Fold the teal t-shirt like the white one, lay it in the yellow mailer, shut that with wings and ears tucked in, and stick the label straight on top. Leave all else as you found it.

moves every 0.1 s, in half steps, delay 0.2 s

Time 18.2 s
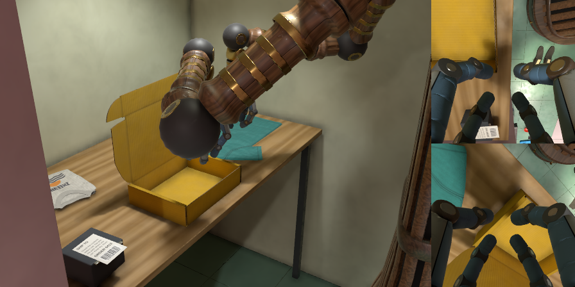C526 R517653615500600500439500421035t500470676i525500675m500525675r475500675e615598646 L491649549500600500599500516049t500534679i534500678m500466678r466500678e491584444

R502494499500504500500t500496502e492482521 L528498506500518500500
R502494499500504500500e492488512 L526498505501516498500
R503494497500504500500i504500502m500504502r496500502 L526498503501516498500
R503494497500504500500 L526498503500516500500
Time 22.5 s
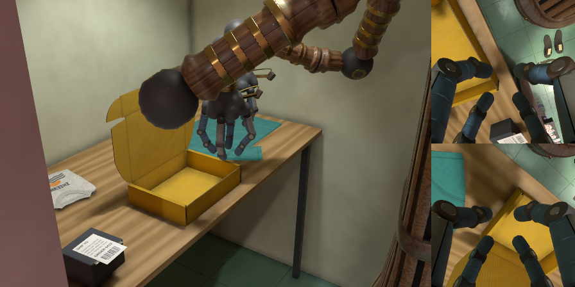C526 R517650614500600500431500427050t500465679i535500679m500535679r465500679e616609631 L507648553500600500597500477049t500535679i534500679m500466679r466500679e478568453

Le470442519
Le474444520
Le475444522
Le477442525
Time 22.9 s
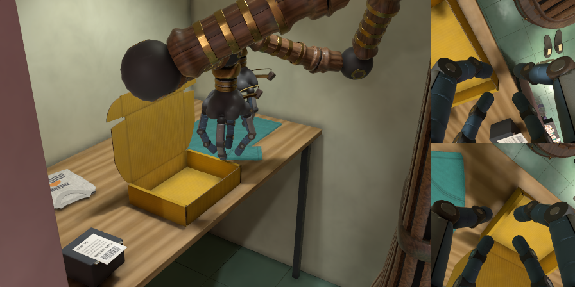C526 R517650614500600500431500427050t500465679i535500679m500535679r465500679e616609631 L507648553500600500597500477049t500535679i534500679m500466679r466500679e472556457

Le484456520
hold
hold
hold
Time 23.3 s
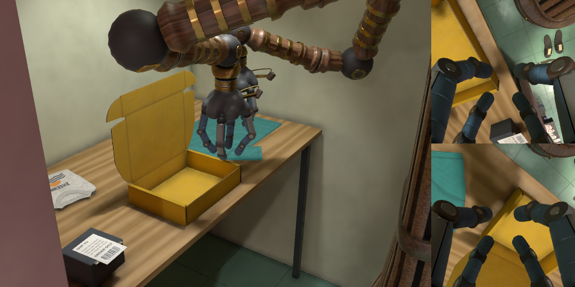C526 R517650614500600500431500427050t500465679i535500679m500535679r465500679e616609631 L507648553500600500597500477049t500535679i534500679m500466679r466500679e468547461

B501500497
B505499489
B510498476
B515497464
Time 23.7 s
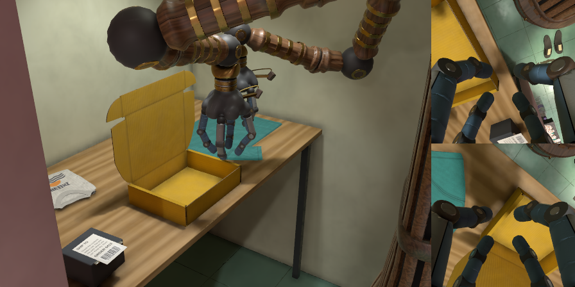C526 R518650614500600500431500427050t500465679i535500679m500535679r465500679e616609631 L507648553500600500597500477049t500535679i534500679m500466679r466500679e468547461

B520496453
B524494443
B527493435
B528493429
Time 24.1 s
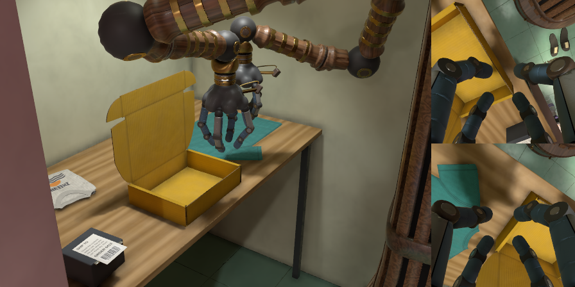C526 R524650627500600500424500435050t500465679i535500679m500535679r465500679e623609634 L507648567500600500594500467049t500535679i534500679m500466679r466500679e459547480

B530492426
B531492424
B531492424
B529493427
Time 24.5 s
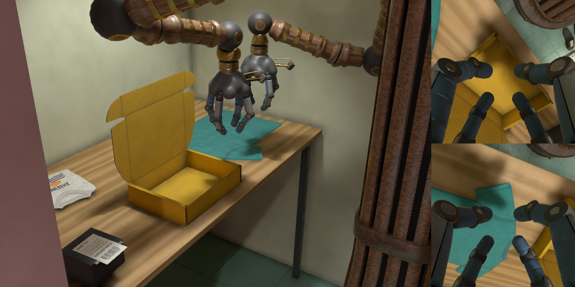C526 R540650652500600500412500452050t500465679i535500679m500535679r465500679e640609638 L512648597500600500585500448049t500535679i534500679m500466679r466500679e446547522

B527493432
B525494439
B521495448
B517496458
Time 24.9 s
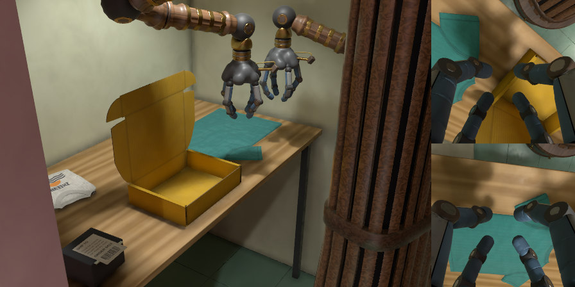C526 R566651677500600500403500475050t500465679i535500679m500535679r465500679e660609638 L525648630500600500570500429049t500535679i534500679m500466679r466500679e443547578

B512497469
B508499481
hold
hold
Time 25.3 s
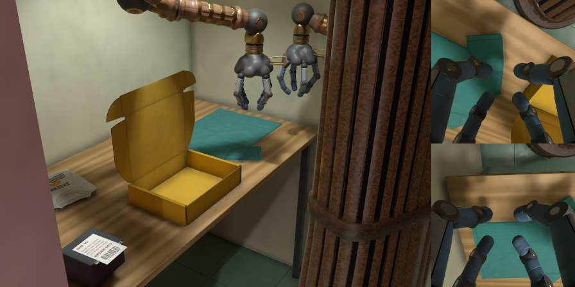C526 R580651686500600499401500486050t500465679i535500679m500535679r465500679e668609636 L534648644500600500562500421049t500535679i534500679m500466679r466500679e446547598

hold
hold
hold
R494506513e500484529 L501510504
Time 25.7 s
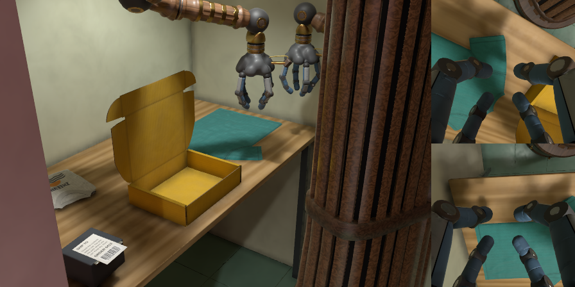C526 R580650685500600500401500487050t500465679i535500679m500535679r465500679e668609636 L534648644500600500561500421049t500535679i534500679m500466679r466500679e446547598

R484510527e504470553 L500520508
R480514534e503462563 L501526511500498500500
R477518537e498464560 L501528511
R477520539499498502500e487472548 L501530511
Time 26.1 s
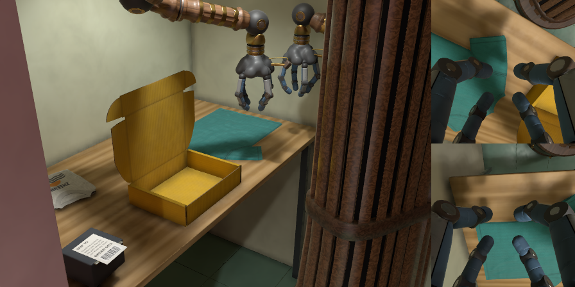C526 R579652689500600500401500487050t500465679i535500679m500535679r465500679e668606642 L534650646500600500561500421049t500535679i534500679m500466679r466500679e447549598

R476522541 L501534511500498500500
R474526543502498501500 L501538511
R474530543 L501540513502498501500
R476534543 L501542513502498501500
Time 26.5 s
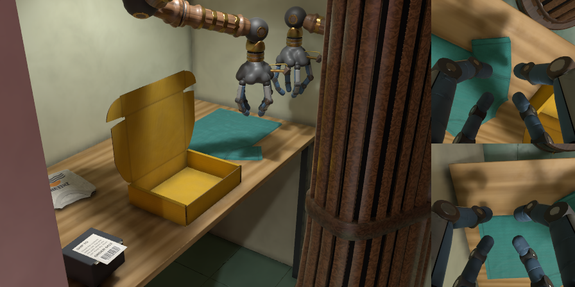C526 R573657699500600499401500486050t500465679i535500679m500535679r465500679e664599654 L534658649500600499563499422049t500535679i534500679m500466679r466500679e450554600

R476538541501498502500 L501544513e517520507
R477540539 L499544512502498501500e517520507
R480542536 L499544510502496501500e516524502
R482544535 L500546506e516526500
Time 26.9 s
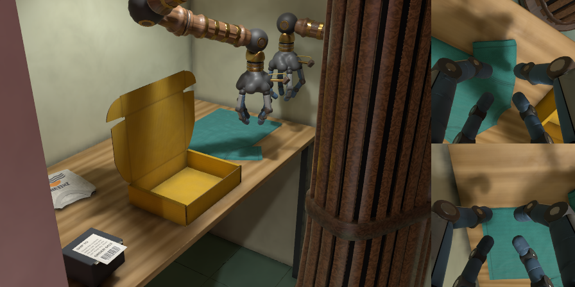C526 R567665709500600499401500485050t500465679i535500679m500535679r465500679e658597659 L534668653500600500563500423049t500535679i534500679m500466679r466500679e454559601

R485544531502498501500e464500509 L500546506501498498500e518524501
R486546527e464502503 L500546506501498498500
R488546522504498501500 L498544506502498501500
R491546518 L499542502502498501500
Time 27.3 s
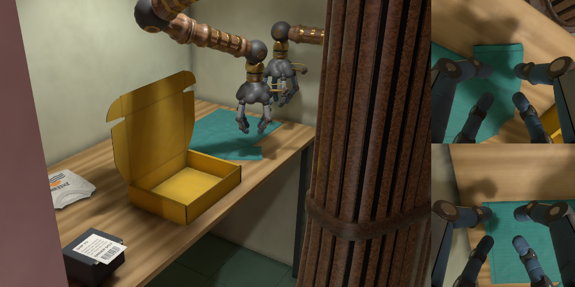C526 R564674716500600499401500484050t500465679i535500679m500535679r465500679e652597661 L535677654500600499565500424049t500535679i534500679m500466679r466500679e457563601

R494544515502498501500 L502542501
R494544513 L500540500500498500500
R495542509 L500538500e518518503
R498542508 L498534501502498501500e514514502
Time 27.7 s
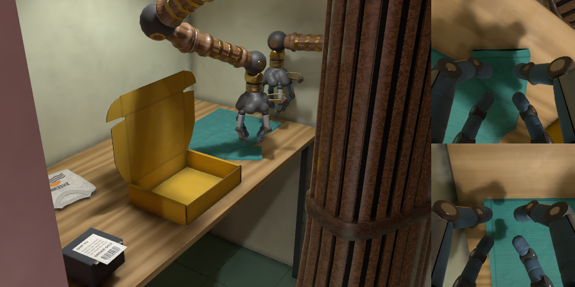C526 R561686721500600499402500482050t500465679i535500679m500535679r465500679e645597662 L535688656500600500566500425049t500535679i534500679m500466679r466500679e461570600

R498540506 L500530500502498501500e515516500
R498536501502498501500 L501526498e513516499
R500528500 L501522498500498500500e511514499
R500516500 L501512498e508508500
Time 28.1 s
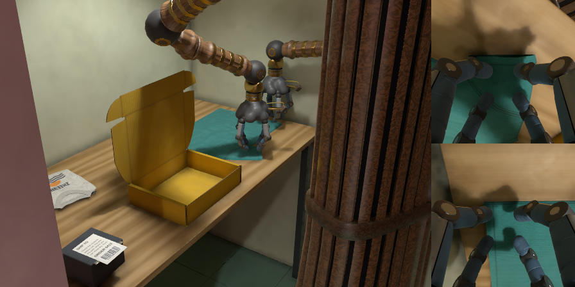C526 R561694723500600499402500482050t500465679i535500679m500535679r465500679e641597662 L534695656500600500567500426049t500535679i534500679m500466679r466500679e464572601

hold
hold
hold
R501498496 L499500498
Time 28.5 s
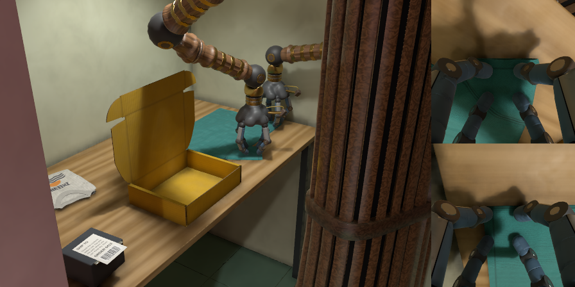C526 R560699724500600500402500482050t500465679i535500679m500535679r465500679e640597662 L534698657500600499568500426049t500535679i534500679m500466679r466500679e465574600

R501500496 L499502498
R501502498
R501502498 L501500498
L501502498
R501500496
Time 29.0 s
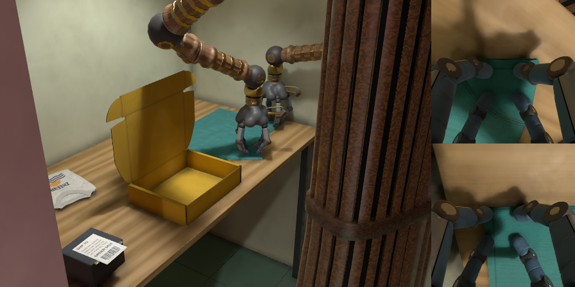C526 R561699724500600500402500482050t500465679i535500679m500535679r465500679e639597662 L534699656500600499568500426049t500535679i534500679m500466679r466500679e465574600

hold
R501502498 L499502498
hold
R501500498 L501502498
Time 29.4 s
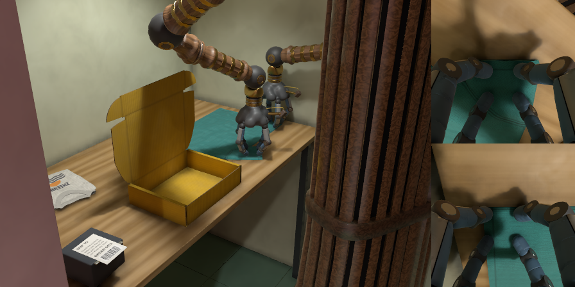C526 R561700724500600500402500482050t500465679i535500679m500535679r465500679e639597662 L534699657500600499568500426049t500535679i534500679m500466679r466500679e466575600

R501500496 L501502498
R501502496 L501504498
L499504498
R501502498 L499504498
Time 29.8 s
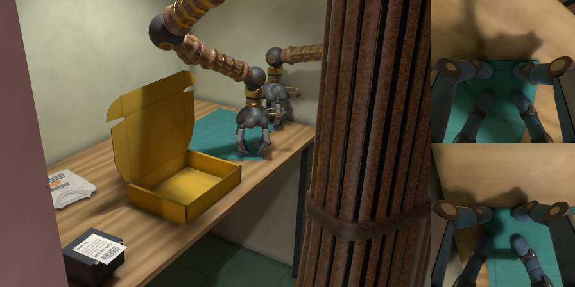C526 R561700724500600500402500482050t500465679i535500679m500535679r466500679e639597662 L534700656500600499568500426049t500535679i534500679m500466679r466500679e466575600

hold
Rr499500500
hold
Li501500501m500499501
Rm500501499 Lt500501501r499500501
Rt500502500i498500500m500498500r502500500 Lt500498501i498500501m500501501r502500501
Rt500507497i490500496m500490496r509500496 Lt500495498i492500497m500508497r508500497
R501504496t500513494i480500491m500480492r519500492 Lt500486494i480500491m500520491r520500491
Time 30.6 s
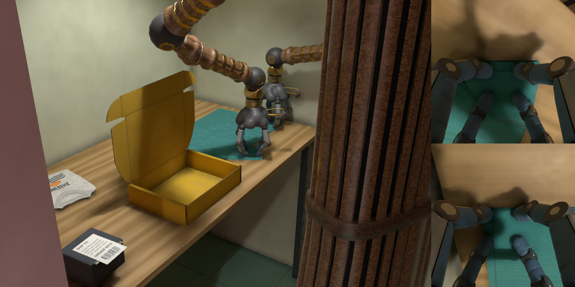C526 R561700724500600500402500482050t500465679i535500679m500535679r466500679e639597662 L534700657500600500568500426049t500535679i534500679m500466679r466500679e466575600

Rt500517492i475500487m500474487r524500488 Lt500481491i474500486m500527486r527500486
Rt500510495i484500492m500483492r515500493 Lt500489496i484500493m500516493r516500493
R501498498t500503500i496500499m500495499r504500499 L501500496t500498500i498500500m500502500r502500500
R501500498t500496503i504501504m500504503r496500504 L501502496t500505504i505499505m501494505r493500506
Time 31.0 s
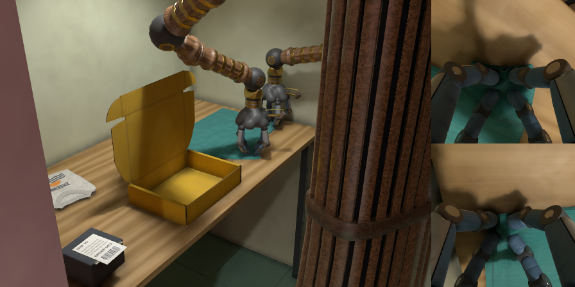C526 R561701724500600500402500482021t500478673i518500672m500518672r481500672e639598662 L534701657500600499568500426020t500522674i518500672m500483672r482500672e466576600

R499502498t500495504i507501505m500506505r493500505 L501504498t500505504i507499505m501493505r491500506
R499502498t500495504i507501505m500507505r493500505 L501504498t500505503i507500505m500493505r492500505
R501502498t500496503i507500504m500506504r493500504 L501504498t500505503i506500503m500495503
Rt500496503i505500503m500505503 Lt500505503i505500503m500495503r495500503
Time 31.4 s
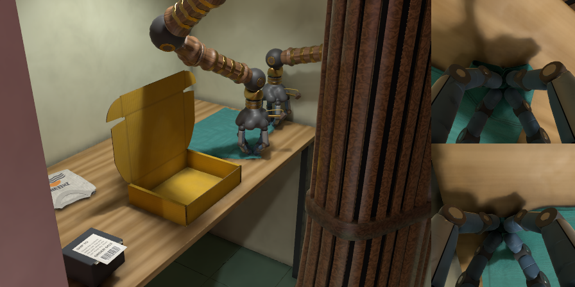C526 R560702724500600500402500482020t500478675i518500673m500518674r482500673e638597662 L534702657500600499568500426019t500520674i518500674m500482674r482500674e466576600

Rr495500503 Lt500505503i505500503m500495503r495500503
Ri504500502m500505502 Lt500505503i505500503m501494503r495500503
Rt500496502i505500502m500506502r495500502 Lt500506503i506500503m501494503r494500503
Rt500494502i507500503m500507503r493500503 Lt500507503i508500503m501492503r492500503
Rt500493502i508500503m500508503r492500503 Lt500508503i509500503m501491503r491500503
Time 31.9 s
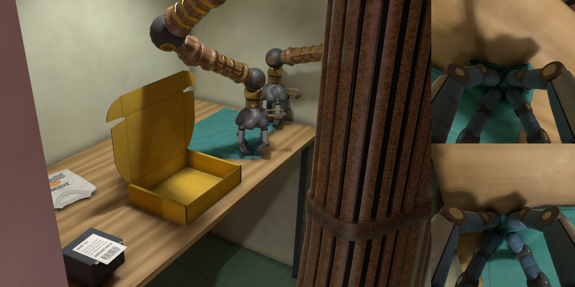C526 R561701724500600500402500482025t500477676i522500676m500522676r478500676e638597662 L534701657500600499568500426022t500522676i521500676m499480676r479500676e466576600

R501504496t500494502m500508503r492500503 L501504496t500508503i509500503m501490503r491501503
Rt500494503i508500503m500508503r492500504 Lt500509503i510500503m501490503r491501503
Rt500499502i503500502m500504502r496500503 Lt500505502i505500502m501495502r495501502
Rt500505498i493500497m500493497r506500498 Lt500497499i495500498m501506498r506501498
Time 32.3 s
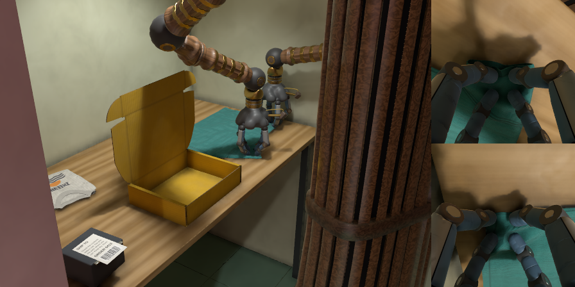C526 R561701724500600500402500482034t500472678i526500677m500526677r475500677e638597662 L534701657500600500568500426032t500526677i525500677m499474677r475499677e466576600

R501504496t500513494i481500491m500481491r517500492 Lt500489495i483500492m501517492r517501492
Rt500516491i476500487m500476487r522500487 L499504498t500482490i473500484m501527484r527501484
Rt500514492i479500488m500479488r521500488 Lt500483491i474500484m500526484r526500484
Rt500512494i482500489m500481489r518500489 L501500496t500488493i481499488
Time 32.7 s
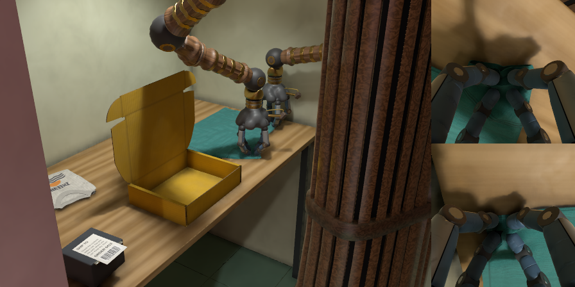C526 R561702724500600500402500482011t500483673i514500672m500514672r486500672e638598662 L534702657500600499568500426010t500517672i513501671m500487671r488500671e466576600

R501500496t500509495i484501490m500484490r517501490 L501500496
Ri485502492m500485491r515501491 L501502496t500488494
Rt500507496i487502493m500487492r513501492 L501504498t500489495i483499490m501517490r516500490
R501502498t500505498i490502495m500490495r510501495 L501506498t500490495i484499491m501516491r515500491
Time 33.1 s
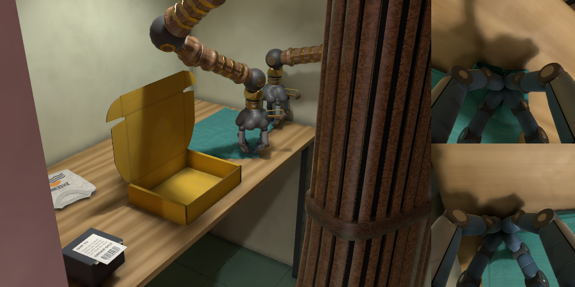C526 R561702724500600500402500482008t500484673i513498671m500512672r487499672e638598662 L534702657500600499568500426008t500516672i512501671m499488671r489500671e467576600

Rt500504499i493502496m500492496r508501496 Lt500492496i486499492m501514492r513501492
R501504498t500502499i495502497m500494497r506501497 Lt500494497i489499494m501511494r510501494
R501504498t500505498i491502496m500490495r510501495 Lt500491496i486499492m501514492r513501492
Rt500509495i485502491m500484490r516501490 Lt500488493i481499488m501519488r518501488
Rt500512493i481502488m500480487r520501487 Lt500487492i480499486m501521486r520501486
Rt500514491i478502485m500477484r523501484 L499504498t500486491i479499485m501522485r521501485
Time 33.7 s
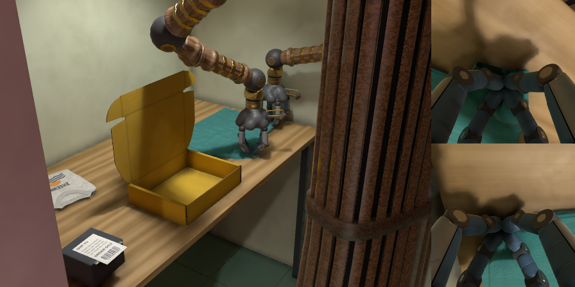C526 R561702724500600500402500482008t500485674i512498672m500512673r487499673e638597662 L534702657500600499568500426008t500515673i512501672m499488672r489499672e467576600

Rt500515491i478502484m500476484r524501484 Li478499485
hold
Ri478502484
L501506498
Ri477502484
hold
L499504498
Rm500476483
hold
R501502496
hold
R501504498t500515490r524501483 L501506498
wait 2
R501498498 L499500498
R501492496 L499494496
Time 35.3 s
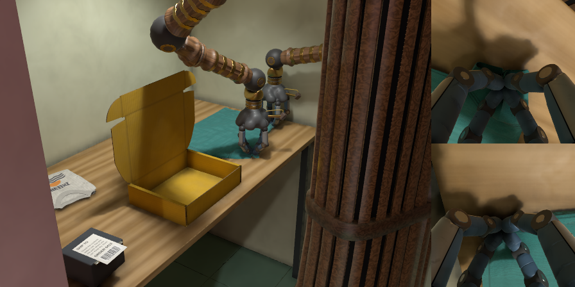C526 R561702724500600500402500482007t500485674i512498673m500512673r487499673e638597662 L534702657500600499568500426007t500515673i512501672m499488672r489499672e467577600

R501486496 L501488496t500485491
R501482496 L503482497m501522485
R504480495i479504485 L504478495
R506480493 L504478493
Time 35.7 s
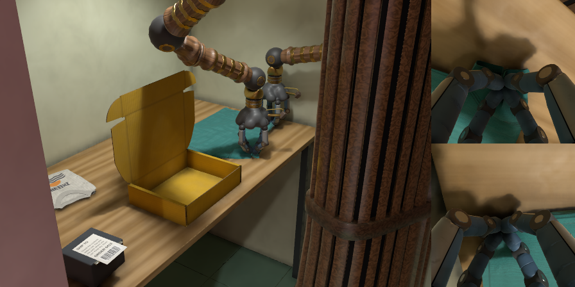C526 R561700724500600500402500482007t500486674i510496672m500512673r487499673e639598662 L534700656500600499568500426007t500515674i512501672m499488672r489499672e466576599

R508482492 L506482493
R508486492 L508484492m501523484
R510488492 L508486492
R508490492 L508490492
